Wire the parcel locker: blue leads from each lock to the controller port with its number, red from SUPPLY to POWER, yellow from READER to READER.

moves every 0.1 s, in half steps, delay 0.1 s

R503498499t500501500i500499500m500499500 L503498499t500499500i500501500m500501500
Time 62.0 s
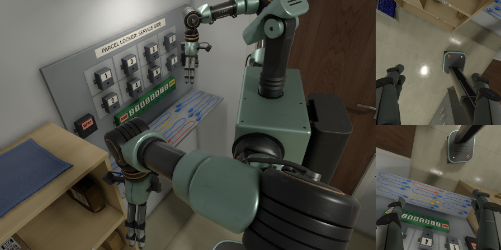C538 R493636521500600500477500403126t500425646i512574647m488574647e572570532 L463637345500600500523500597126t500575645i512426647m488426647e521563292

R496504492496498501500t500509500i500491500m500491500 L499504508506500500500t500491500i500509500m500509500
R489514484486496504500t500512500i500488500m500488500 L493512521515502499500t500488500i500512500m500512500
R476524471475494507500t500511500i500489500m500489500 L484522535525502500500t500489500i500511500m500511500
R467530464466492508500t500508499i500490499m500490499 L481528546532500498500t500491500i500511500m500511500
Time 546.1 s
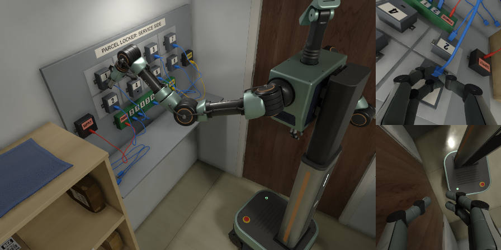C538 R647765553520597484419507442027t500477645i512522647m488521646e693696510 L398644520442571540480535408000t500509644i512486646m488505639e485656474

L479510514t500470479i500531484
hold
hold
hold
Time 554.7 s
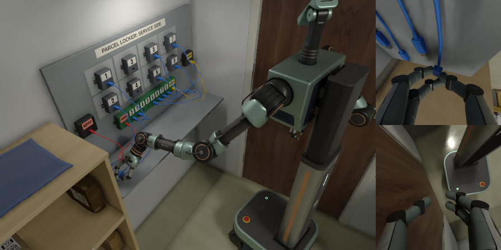C538 R647765553520597484419508442027t500477645i512522647m488521646e693696510 L398745465440570461572526436000t500510643i512484646m488503643e505694456

L550494529500502500500
L571494548500508500500t500488494m500505497
L578492563498512499500t500486494i500517494m500506497
L582494577499516497500t500483491i500519492m500509495
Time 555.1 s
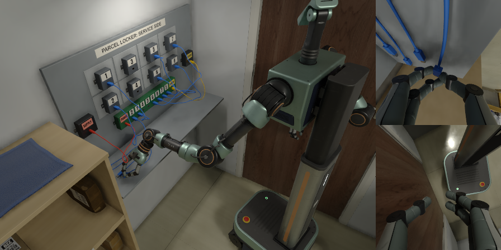C538 R647765553520597484419508442027t500477645i512522647m488521646e693696510 L408744472439570463570526434000t500510643i512484646m488503643e510698452

L576490584501518498500t500480489i500522490m500511493
L573488587501522498500t500477486i500525488m500513491
L570486588501524498500t500474484i500528486m500515490
L566482587501528498500t500472482i500530485m500517489
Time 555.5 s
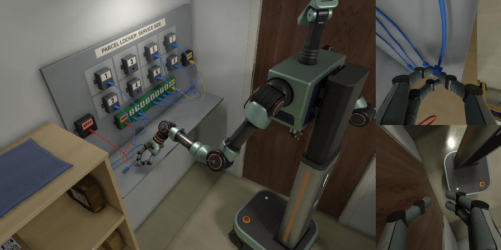C538 R647765554520597484419508442027t500477645i512522647m488521646e693696510 L423743490435570471561525425000t500508643i512484646m488505642e519706453

L562478587502532501500t500477486i500527487m500513492
L559476589502536501500t500483490i500523490m500509495
L552474584501538498500t500488495i500518493m500504498
L545472582501538498500t500490496i500517494m500503499
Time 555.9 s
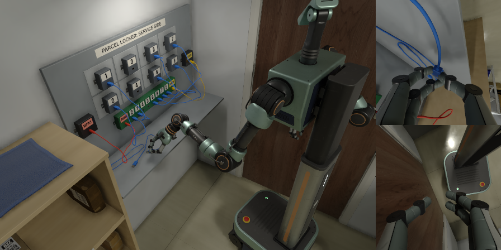C538 R647765554520597484419508442027t500477645i512522647m488521646e693696510 L436738508430571488541526413000t500508643i512484646m488505642e529712458

L537472575500538500500
L531472573502540501500
L527472572502540501500t500487494
L522470568504538501500
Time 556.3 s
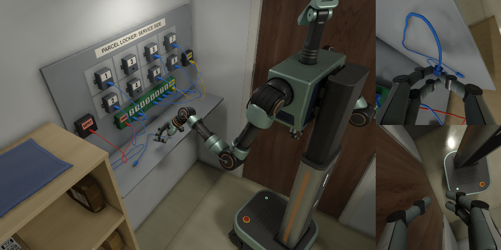C538 R647765554520597484419508442027t500477645i512522647m488521646e693696510 L443733525430571508516526405000t500510644i512484647m488504643e534714463

L519468569504538501500
L516460575509538499500
L511454577513536498500
L490444562513534500500
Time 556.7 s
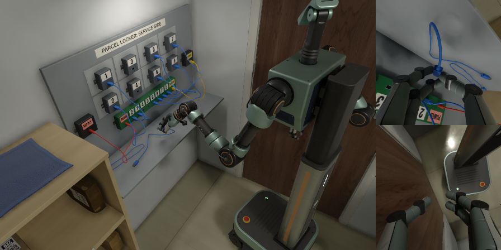C538 R647765554520597484419508442027t500477645i512522647m488521646e693696510 L447726540435570529491530405000t500509644i512484647m488504643e535714467

L471440545507536504500
L453448533503538503500t500485493i500518493m500507497
L446460531501538503500t500487494i500517493m500505497
L448474523502530501500t500485493i500518492m500507496
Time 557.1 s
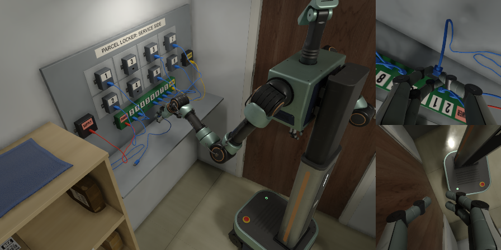C538 R647765554520597484419508442027t500477645i512522647m488521646e693696510 L440716550444568547467534412000t500509644i512484647m488504643e524709469

L456480519502522501500t500487494i500517493m500505497
L468488515502514501500
L475492511501508503500t500486493i500516494
L481496506500504500500
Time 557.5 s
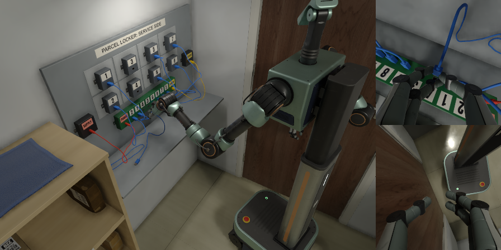C538 R647765554520597484419508442027t500477645i512522647m488521646e693696510 L432712555451567556454534418000t500509644i512484647m488505643e514703470

L486496504500502500500
hold
L500498500
hold
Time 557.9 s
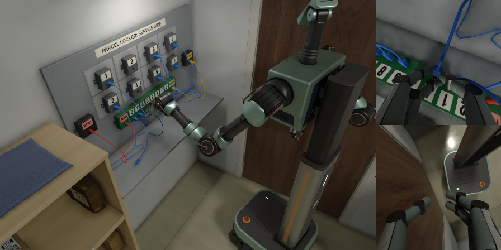C538 R647765554520597484419508442027t500477645i512522647m488521646e693696510 L429712556452567556453534419000t500509644i512484647m488505643e512701472

hold
hold
hold
L496496505502500501500
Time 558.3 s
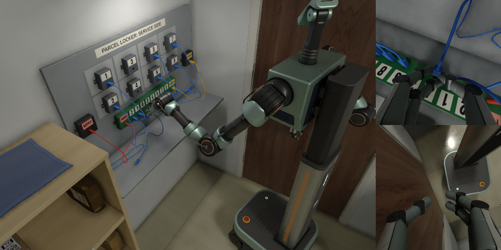C538 R647765554520597484419508442027t500477645i512522647m488521646e693696510 L429712556452567556453534419000t500509644i512484647m488505643e512701472

L488496511504500501500
L485496514504498501500
L486498512
L489496509502498501500
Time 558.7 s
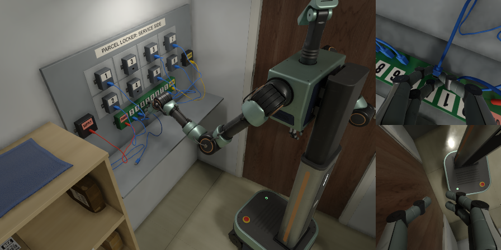C538 R647765554520597484419508442027t500477645i512522647m488521646e693696510 L427712558451566557453535419000t500509644i512484647m488505643e511700474

L490496505502500501500
L492498506
L492498506
L492498506
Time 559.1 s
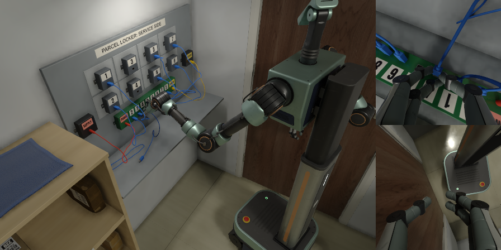C538 R647765553520597484419508442027t500477645i512522647m488521646e693696510 L424712559451565558453536419000t500509644i512484647m488505643e510699476

L492498506t500483491i500519492m500508495
Lt500480489i500522491m500511494
Lt500477486i500524489m500513492
Lt500474483i500527487m500515490
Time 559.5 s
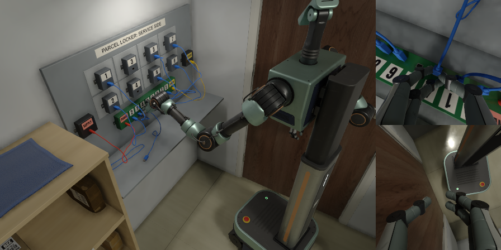C538 R647765553520597484419508442027t500477645i512522647m488521646e693696510 L423712560451565558453536419000t500509644i512484647m488505643e510698477

Lt500471481i500530486m500517489
Lt500471480i500531484m500517488
hold
Lt500471481
L494500504
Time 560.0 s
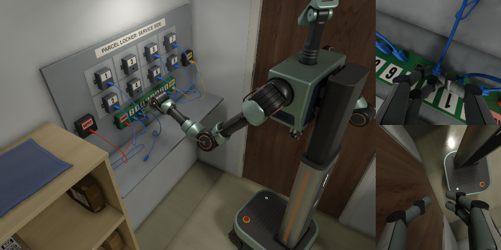C538 R647765553520597484419508442027t500477645i512522647m488521646e693696510 L423712560451565558453536419000t500508643i512484647m488507642e510698478

L491502508
L488502511
L484504511
L481506513
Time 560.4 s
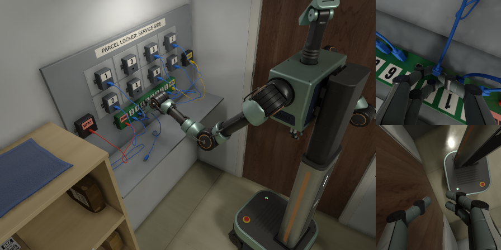C538 R647765553520597484419507442027t500477645i512522647m488521646e693696510 L423712560451565558453536419000t500507643i512484647m488507642e509697478

L480506515
L480506515
L478508516
hold
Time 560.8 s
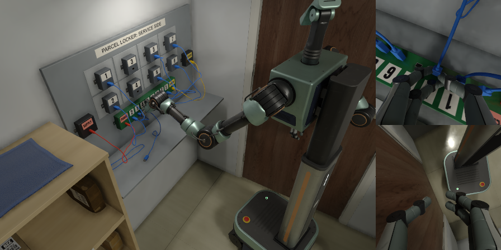C538 R648765553520597485419507442027t500477645i512522647m488521646e693696510 L422712561451566558453536419000t500508643i512484647m488507641e509696480

hold
hold
L485502508t500484492i500517494m500508496
L493496502500500500500t500500501i500501500m500500501
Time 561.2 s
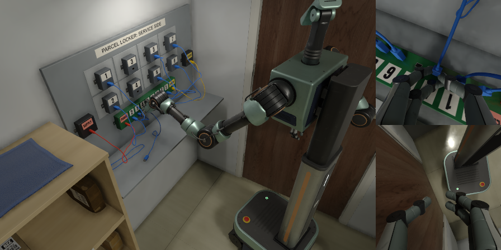C538 R648765553520597485419507442027t500477645i512522647m488521646e693696510 L422712561451566557453536419000t500507643i512484647m488508641e509696480

L497496501t500502500i500499500m500499500
L500496500t500503500i500498500m500497500
L500498500t500503499i500497499m500496500
L501498498t500509500i500493499m500485502
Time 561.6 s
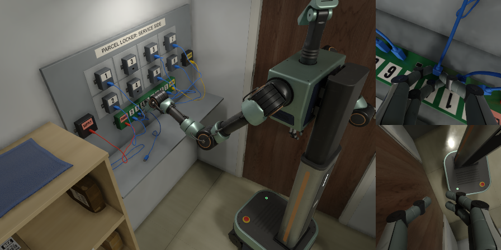C538 R647765554520597484419508442027t500477645i512522647m488521646e693696510 L422712561451566557454536419000t500510643i512481647m488506641e509697479

Lt500514501i500492499m500478504
L503500497t500517503i500496500m500476505
L506500494t500517503i500501500m500476506
L509498490t500515503m500478505
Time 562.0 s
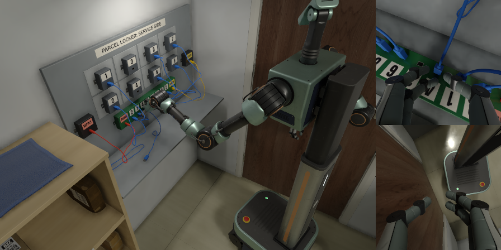C538 R647765554520597484419507442027t500477645i512522647m488521646e693696510 L423711561451565557453536419020t500519643i512475646m488490643e509697478

L524492478500498500500t500514503i500503500m500482504
L543486466m500490502
L567488448499494497500t500509502m500502500
L584488441499490497500t500505501m500507499
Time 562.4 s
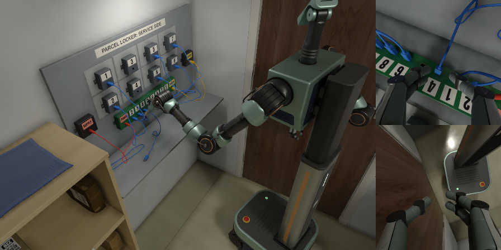C538 R647765554520597484419508442027t500477645i512522647m488521646e693696510 L429709556450565557454536419040t500532646i512478646m488471647e511700474

L588494444499482497500t500492499
L585496452499472496500t500489499
L571498462501464496500
L559500467503462497500
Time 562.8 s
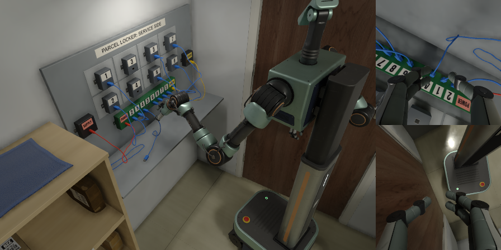C538 R647765553520597484419508442027t500477645i512522647m488521646e693696510 L446708545444567548468536413031t500526646i512478646m488478647e519707462

L559506467503462497500
L560510465503462499500t500499500
L547512473496462499500
L528512484492462499500t500499500
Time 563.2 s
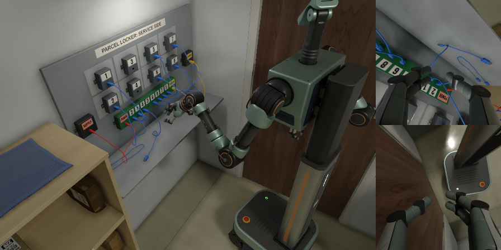C538 R647765553520597484419508442027t500477645i512522647m488521646e693696510 L457709538433567533493538408028t500523646i512478646m488478646e534714466

L511516493492464504500
L501522496495464509500
L492530493498462508500
L484532493498462506500
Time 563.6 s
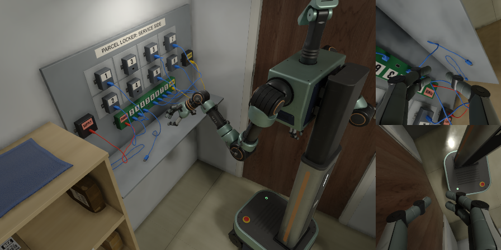C538 R647765554520597484419508442027t500477645i512522647m488521646e693696510 L459713536426566512516535408027t500523646i512478646m488478646e548716479

L473534491496464499500
L470536490494464492500
L468534488495464488500
L470536482495464488500
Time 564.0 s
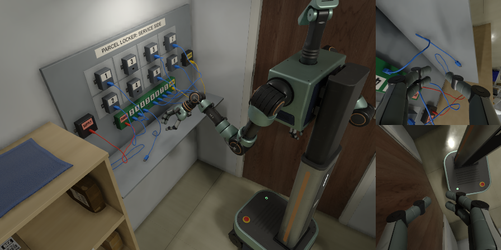C538 R647765554520597484419507442027t500477645i512522647m488521646e693696510 L453721534427568490540531414027t500523646i512478646m488478646e548714487

L473540479497464491500
L476542475497464495500
L474544469499462497500
L469548465500462500500
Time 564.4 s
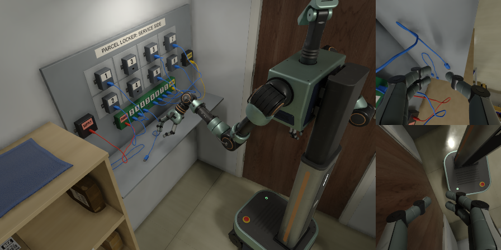C538 R647765554520597484419508442027t500477645i512522647m488521646e693696510 L448730529436571471563526427027t500523646i512478646m488478646e539710491

L458556455499462502500
L450558448499466504500
L445550442499474502500
L450534448500484500500
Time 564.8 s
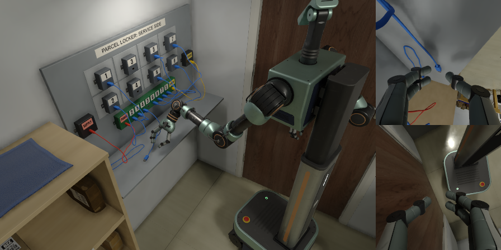C538 R647765554520597484419508442027t500477645i512522647m488521646e693696510 L438741519445569454579527445027t500523646i512478646m488478646e529706491

L461520460500492500500
L473510472
L482504479502500501500
L483502480
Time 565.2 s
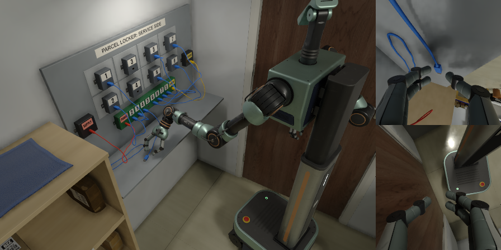C538 R647765554520597484419508442027t500477645i512522647m488521646e693696510 L430746512447570451582527450027t500523646i512478646m488478646e521703488

L488502486
L491500489500498500500
L496498494
hold
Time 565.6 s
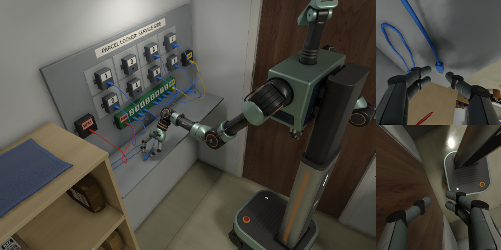C538 R647765553520597484419508442027t500477645i512522647m488521646e693696510 L428746509448570451583527451027t500523646i512478646m488478646e519702486

hold
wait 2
L492504493500494500500
L485508489500486500500t500499500
L489514490t500494498i500503499m500504499
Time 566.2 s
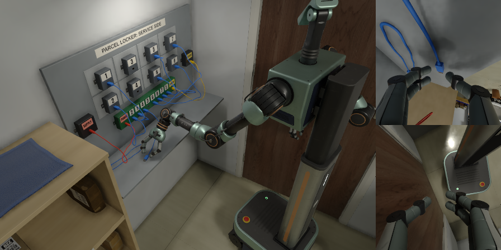C538 R647765554520597484419508442027t500477645i512522647m488521646e693696510 L427747509449570450583527452027t500523646i512478646m488478646e518702487

L497520495t500496500i500503500m500503500
L503518497i500504500m500504500
L503508499t500495498i500504499m500504499
L502508501500500500500t500483493i500514495m500514495
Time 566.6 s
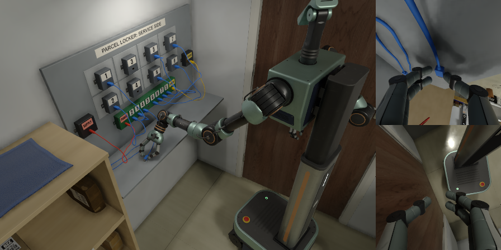C538 R647765554520597484419508442027t500477645i512522647m488521646e693696510 L426750507451570447586527456020t500518645i512481646m488481646e516699489

Lt500473486i500521491m500522491
Lt500481491i500516494m500516494
Li500518494
Lt500478487i500526489m500508496
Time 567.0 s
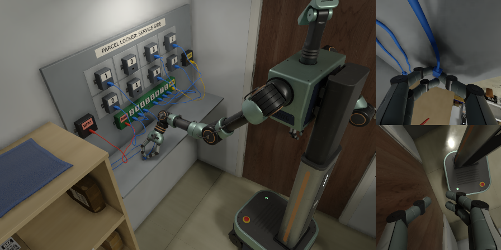C538 R647765554520597484419508442027t500477645i512522647m488521646e693696510 L426751507451569447586527456001t500508642i512484645m488498640e516699489

L500500500t500477486i500527488m500509496
L500492500t500475484i500529486m500510495
L501480498t500475485i500530486
L504466495t500478487i500530487m500507497
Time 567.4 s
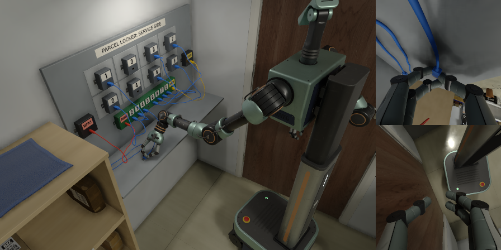C538 R647765554520597484419508442027t500477645i512522647m488521646e693696510 L426750507451570447586527456000t500507641i512483645m488501639e516699489

L508462494t500483491i500526489m500503499
L508474494t500489495i500522491m500499501
L505488497t500494498i500518494m500495503
Lt500493497m500496502
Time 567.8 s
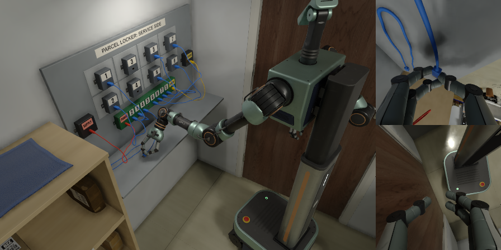C538 R647765553520597484419508442027t500477645i512522647m488521646e693696510 L426745507451570448586527456000t500508642i512483646m488501640e517700487

Lt500492496
Lt500489495i500518493m500501500
hold
L501498498
hold
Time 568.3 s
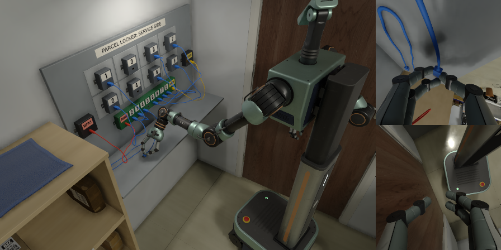C538 R647765554520597484419508442027t500477645i512522647m488521646e693696510 L426744507451570447586527456001t500510644i512484646m488498642e517700487

hold
hold
L521490513500508500500
L542480526500520500500
L556472535503530499500
